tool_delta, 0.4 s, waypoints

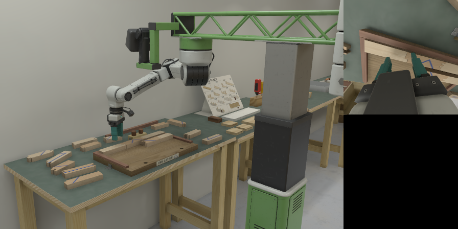R -278 576 1694, 1 100 -1, 26 0 97, 56. Base. Camera 677, 0 26 97, 100 -1 0

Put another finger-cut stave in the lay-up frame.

R561446499500501569500 B500500500
